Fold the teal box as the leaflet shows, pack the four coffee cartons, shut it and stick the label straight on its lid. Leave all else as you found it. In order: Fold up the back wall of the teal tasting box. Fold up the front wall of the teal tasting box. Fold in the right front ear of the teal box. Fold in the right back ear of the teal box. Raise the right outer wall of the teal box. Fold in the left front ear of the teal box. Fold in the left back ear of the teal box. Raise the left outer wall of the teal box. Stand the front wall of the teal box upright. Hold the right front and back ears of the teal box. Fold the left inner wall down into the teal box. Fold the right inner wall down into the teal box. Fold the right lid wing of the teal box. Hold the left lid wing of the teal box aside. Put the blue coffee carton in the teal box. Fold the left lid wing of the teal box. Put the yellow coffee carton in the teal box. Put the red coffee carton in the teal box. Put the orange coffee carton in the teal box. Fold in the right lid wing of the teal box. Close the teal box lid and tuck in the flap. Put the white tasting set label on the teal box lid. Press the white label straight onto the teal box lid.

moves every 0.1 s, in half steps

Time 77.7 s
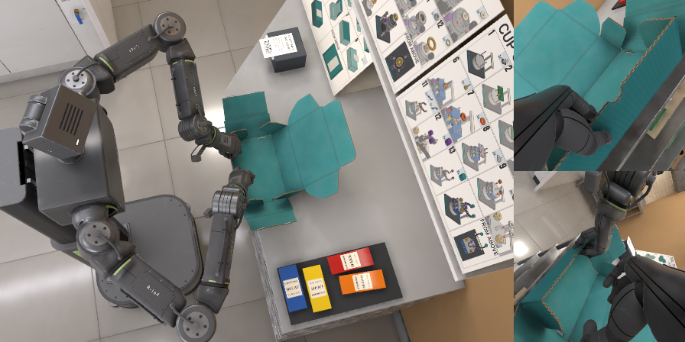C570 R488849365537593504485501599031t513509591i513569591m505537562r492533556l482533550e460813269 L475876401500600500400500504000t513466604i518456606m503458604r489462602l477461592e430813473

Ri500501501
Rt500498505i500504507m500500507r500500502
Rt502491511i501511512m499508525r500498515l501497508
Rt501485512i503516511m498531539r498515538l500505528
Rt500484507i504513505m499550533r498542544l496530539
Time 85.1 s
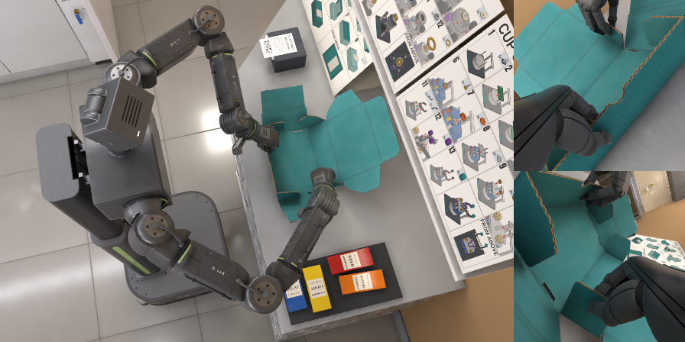C570 R547870376537592515471496596000t513535603i517544605m503543605r490542602l477541592e498824288 L504876407500600500400500502000t513467604i518456606m504458605r490462602l477461592e458813478

L500506503500504500500
L501514504500506500500
L504518505501508502500
R497498500499502498500 L505518504502508503500
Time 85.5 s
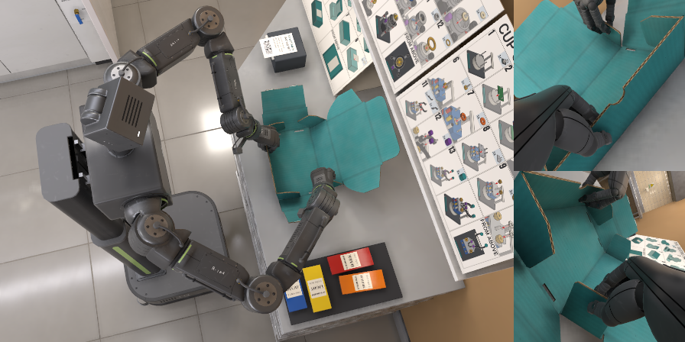C570 R547870376537592515471496596000t513535603i517544605m503543605r490542602l477541592e498824288 L505877407500600499400500505000t513467604i518456606m504458604r490462601l477461592e458814478

R493500498496512498500 L509518506502506506500
R488504497494522492500 L515518506501504512500
R476510495497522482500 Lt505465478i498523488m500507495r500502499
R464514495500514473500
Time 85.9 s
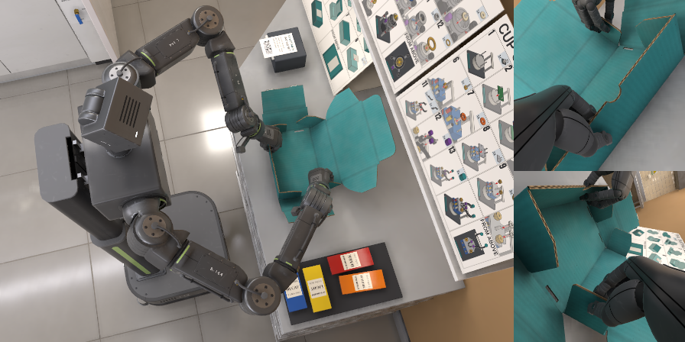C570 R545871375542590509480500598000t513534604i517544604m503543605r490543603l477541592e497824286 L507878407496600500400496507000t513468604i518457606m504459604r490463601l477461592e458813478

R458518494503508468500t503532481i499482490m502489493r501492495
R459520496506504465500
R468520497506502465500
R473520498506502465500r500495497
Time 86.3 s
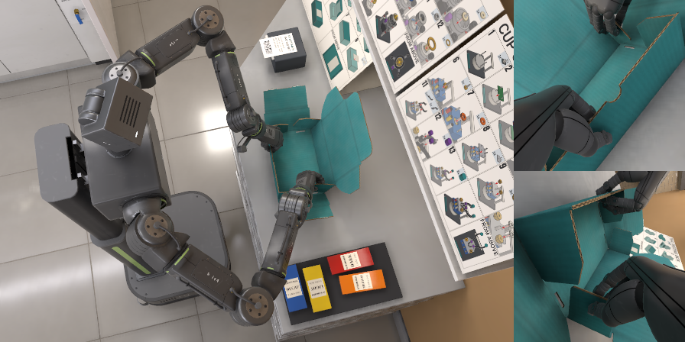C570 R539873374560579509483501599000t512534604i517544604m501543604r490542601l477541592e492827280 L507878408495600500400495508000t514467604i517457606m503459603r490463601l477461592e458812478

R477520500506504465500
R479522498508504464500
R479522498508504464500
R482522499506504465500
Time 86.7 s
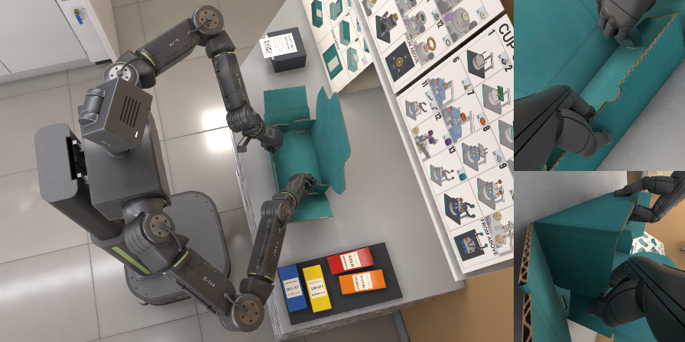C570 R536876374576564511485500599000t512534604i517544604m501543604r489542601l477541592e485836277 L507878408495600500400495508000t514467604i517457606m503459603r490462601l477461592e458812478

R484524502506506465500
R490524503506508468500
R492520503504508479500
hold
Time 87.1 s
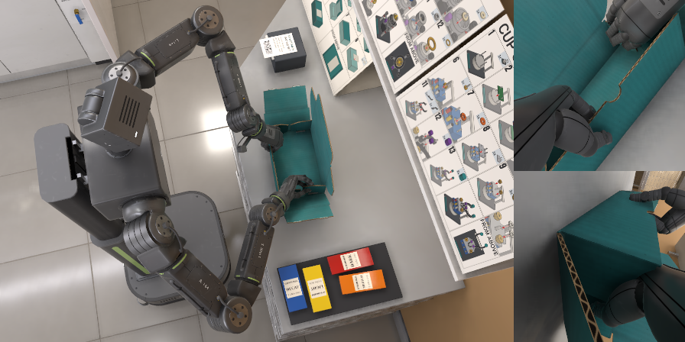C570 R535878375587548510489499599000t512534604i518544604m501543604r489543601l477541592e478846278 L507878408495600500400495508000t514467604i517457606m503459603r490462601l477461592e459812478

Rt507535478m503491495r501497499
hold
hold
hold
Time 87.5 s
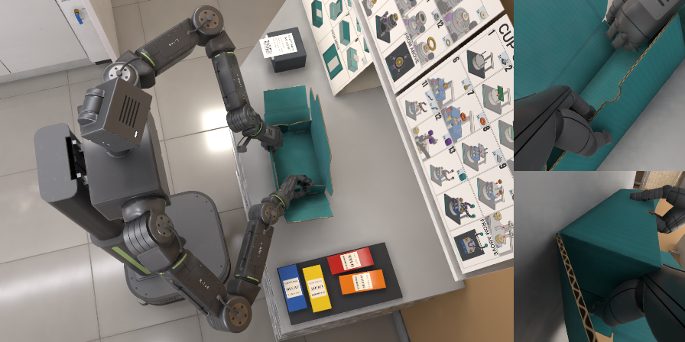C570 R535878375587549509490500600000t512534604i518544604m504543604r490543601l477541592e478846278 L507878408495600500400495508000t514467604i517457606m503459603r490462601l477461592e459813478

L500510503t502481492i499512495m501503499r501502499
L500506503t500501500i500501500m500501500r500501500
Li500499500m500499500r500499500l500499500
Lt500501500i501498500m499498500r500498500l500498500
L498502501t499501500i500498500m500497500r500497500l500497500
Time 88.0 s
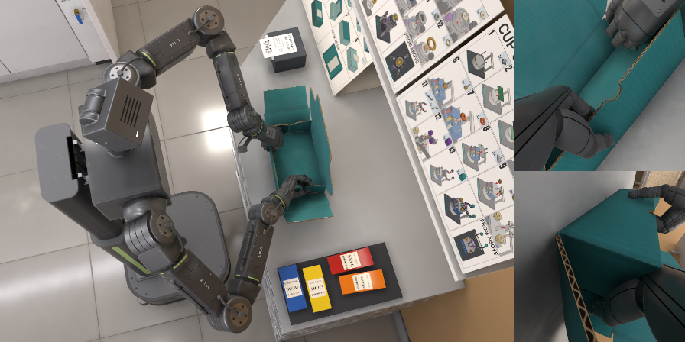C570 R535878375587549509490500599000t512534604i518544604m504543604r490543601l477541592e478846278 L507878408495600500400495508000t514470604i517456606m503458603r490461601l477460592e459813478

Lt499501499i500494501m500497500r500497500l499496500
Lt499508500i500487499m500491501r500487500l500487500
L497494500t499515500i500479497m500487501r499482501l500482500
L497470500t499517500i500480497m500484501r500481501l500482500
